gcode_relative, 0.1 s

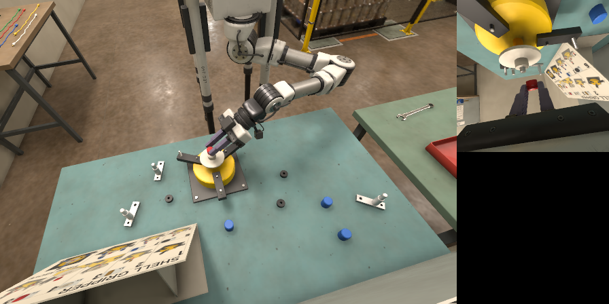R 603 -206 172, 14 -82 -55, 98 17 0, 21. Base. Camera 998 -224 679, -58 10 -81, 24 97 -5

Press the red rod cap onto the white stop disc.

G91 G1 X-2.1 Y-0.2 Z-0.9 A0.0 B0.0 C0.0 S0.0
